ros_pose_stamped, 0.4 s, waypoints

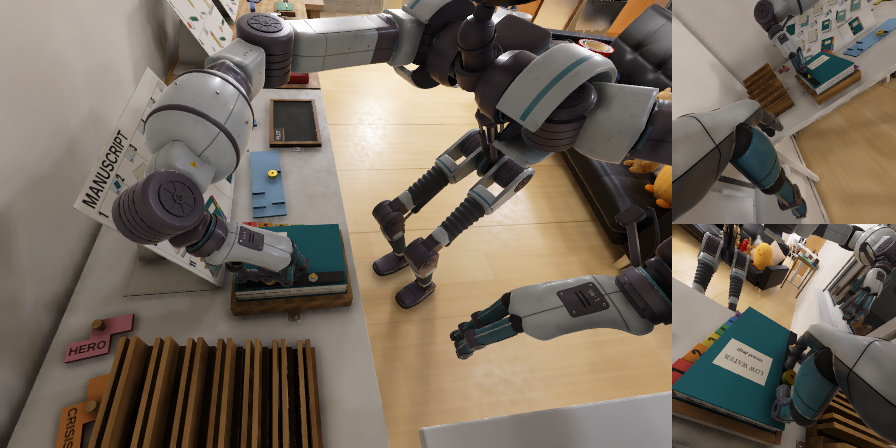R 741 185 80, -2 2 -100, -88 47 3, 17, tips 24 32 133, 26 84 135, 9 55 84. L 475 479 157, 0 0 -100, -92 39 0, 119, tips 22 14 152, 30 -130 154, 6 -130 154. Base. Camera 820 481 614, -37 -52 -77, -86 50 8
right_pose: {position: {x: 0.7414, y: 0.1849, z: 0.0801}, orientation: {x: 0.517, y: -0.856, z: -0.014, w: 0.004}}
right_gripper: {position: 0.0174}
right_thumb: {thumb_x: 0.0240, thumb_y: 0.0319, thumb_z: 0.1332}
right_index: {index_x: 0.0256, index_y: 0.0843, index_z: 0.1349}
right_middle: {middle_x: 0.0087, middle_y: 0.0550, middle_z: 0.0840}
left_pose: {position: {x: 0.4753, y: 0.4786, z: 0.1571}, orientation: {x: -0.553, y: 0.833, z: 0.001, w: 0.001}}
left_gripper: {position: 0.1190}
left_thumb: {thumb_x: 0.0215, thumb_y: 0.0136, thumb_z: 0.1519}
left_index: {index_x: 0.0299, index_y: -0.1296, index_z: 0.1536}
left_middle: {middle_x: 0.0058, middle_y: -0.1301, middle_z: 0.1545}
base: {forward: 0.0000, left: 0.0000, turn_left: 0.000}

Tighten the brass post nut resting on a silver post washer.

right_pose: {position: {x: 0.7384, y: 0.1850, z: 0.0828}, orientation: {x: 0.793, y: -0.609, z: -0.006, w: 0.018}}
right_gripper: {position: 0.0170}
right_thumb: {thumb_x: 0.0241, thumb_y: 0.0321, thumb_z: 0.1332}
right_index: {index_x: 0.0254, index_y: 0.0837, index_z: 0.1350}
right_middle: {middle_x: 0.0087, middle_y: 0.0539, middle_z: 0.0928}
left_pose: {position: {x: 0.4747, y: 0.4789, z: 0.1571}, orientation: {x: -0.553, y: 0.833, z: 0.000, w: 0.002}}
base: {forward: -0.0001, left: 0.0002, turn_left: 0.000}
